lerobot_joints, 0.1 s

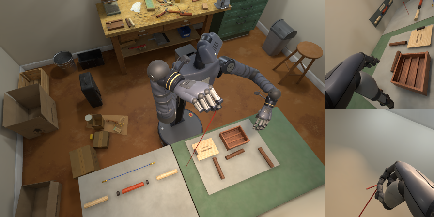R joints 123 28 -10 63 49 -94 -3, 496 -320 1705, 77 28 -57, 54 20 82, 0, tips 17 41 107, 19 51 108, 6 45 63, -10 43 56, -22 42 51. L joints 22 57 -9 116 88 -70 -24, 482 247 1051, 15 -19 -97, -55 80 -24, 96, tips 15 12 123, 21 -105 124, 4 -106 125, -13 -106 122, -28 -104 102. Torso joints 744. Base. Camera 647 -580 2170, -44 23 -87, 47 88 0
{"right_j1.pos": 123.3, "right_j2.pos": 27.8, "right_j3.pos": -10.0, "right_j4.pos": 62.8, "right_j5.pos": 48.9, "right_j6.pos": -93.8, "right_j7.pos": -2.6, "right_grip.pos": 0, "right_thumb_x.pos": 17.3, "right_thumb_y.pos": 41.5, "right_thumb_z.pos": 107.4, "right_index_x.pos": 19.5, "right_index_y.pos": 50.8, "right_index_z.pos": 107.8, "right_middle_x.pos": 6.4, "right_middle_y.pos": 44.9, "right_middle_z.pos": 62.5, "right_ring_x.pos": -9.9, "right_ring_y.pos": 43.3, "right_ring_z.pos": 55.7, "right_little_x.pos": -21.9, "right_little_y.pos": 41.9, "right_little_z.pos": 51.0, "left_j1.pos": 22.0, "left_j2.pos": 56.8, "left_j3.pos": -8.7, "left_j4.pos": 116.1, "left_j5.pos": 87.8, "left_j6.pos": -69.7, "left_j7.pos": -24.4, "left_grip.pos": 100, "left_thumb_x.pos": 15.1, "left_thumb_y.pos": 11.7, "left_thumb_z.pos": 123.2, "left_index_x.pos": 21.1, "left_index_y.pos": -105.4, "left_index_z.pos": 124.3, "left_middle_x.pos": 4.0, "left_middle_y.pos": -106.0, "left_middle_z.pos": 125.3, "left_ring_x.pos": -12.5, "left_ring_y.pos": -106.3, "left_ring_z.pos": 121.6, "left_little_x.pos": -28.1, "left_little_y.pos": -103.9, "left_little_z.pos": 102.5, "t1.pos": 743.8, "forward.pos": 0.0, "left.pos": 0.0, "turn_left.pos": 0.0}

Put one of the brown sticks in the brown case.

{"right_j1.pos": 123.3, "right_j2.pos": 27.8, "right_j3.pos": -10.0, "right_j4.pos": 62.8, "right_j5.pos": 48.9, "right_j6.pos": -93.7, "right_j7.pos": -2.7, "right_grip.pos": 0, "right_thumb_x.pos": 21.3, "right_thumb_y.pos": 62.7, "right_thumb_z.pos": 91.2, "right_index_x.pos": 23.3, "right_index_y.pos": 33.1, "right_index_z.pos": 93.5, "right_middle_x.pos": 6.4, "right_middle_y.pos": 44.7, "right_middle_z.pos": 63.2, "right_ring_x.pos": -10.0, "right_ring_y.pos": 43.6, "right_ring_z.pos": 55.4, "right_little_x.pos": -21.5, "right_little_y.pos": 41.9, "right_little_z.pos": 51.0, "left_j1.pos": 32.2, "left_j2.pos": 51.9, "left_j3.pos": -17.4, "left_j4.pos": 105.4, "left_j5.pos": 88.5, "left_j6.pos": -76.3, "left_j7.pos": -34.7, "left_grip.pos": 85, "left_thumb_x.pos": 15.1, "left_thumb_y.pos": 0.7, "left_thumb_z.pos": 124.2, "left_index_x.pos": 21.1, "left_index_y.pos": -94.4, "left_index_z.pos": 125.3, "left_middle_x.pos": 4.0, "left_middle_y.pos": -94.0, "left_middle_z.pos": 125.3, "left_ring_x.pos": -12.5, "left_ring_y.pos": -94.3, "left_ring_z.pos": 121.6, "left_little_x.pos": -28.2, "left_little_y.pos": -96.4, "left_little_z.pos": 106.2, "t1.pos": 743.8, "forward.pos": -0.1, "left.pos": 0.0, "turn_left.pos": 0.0}
